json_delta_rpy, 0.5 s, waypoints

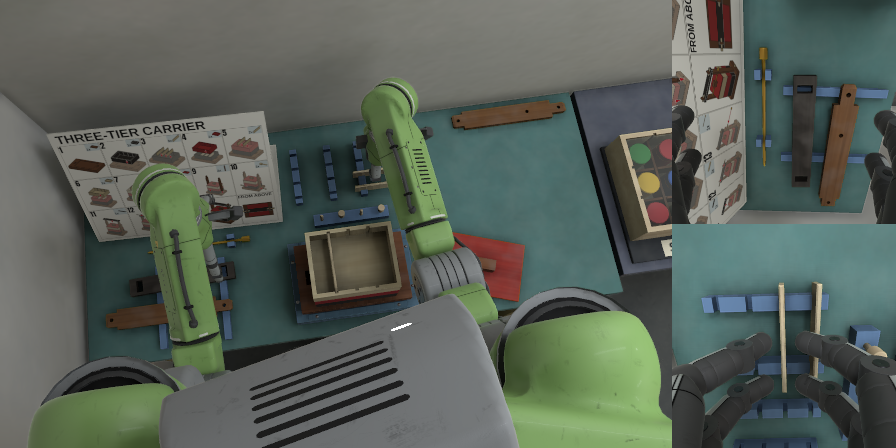R 525 -145 77, 0 0 -100, -100 1 0, 16, tips 18 -16 147, 18 16 147, -18 16 147, -18 -16 146. L 391 210 173, 0 0 -100, -100 0 0, 126, tips 18 74 147, 18 -74 147, -18 -74 147, -18 74 147. Base. Camera 94 4 1235, 26 -3 -96, -15 -99 -1

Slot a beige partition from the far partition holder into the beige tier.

{"right": {"position": {"x": 0.3, "y": -0.3, "z": -36.7}, "rotation": {"roll": 0.0, "pitch": -0.1, "yaw": -0.1}, "thumb": {"thumb_x": 0.0, "thumb_y": 1.4, "thumb_z": 0.0}, "index": {"index_x": 0.0, "index_y": -1.5, "index_z": 0.0}, "middle": {"middle_x": 0.0, "middle_y": -1.5, "middle_z": 0.0}, "ring": {"ring_x": 0.0, "ring_y": 0.9, "ring_z": 0.0}}, "left": {"position": {"x": 0.2, "y": 0.0, "z": -0.1}, "index": {"index_x": 0.0, "index_y": -0.1, "index_z": 0.0}, "middle": {"middle_x": 0.0, "middle_y": -0.1, "middle_z": 0.0}}}
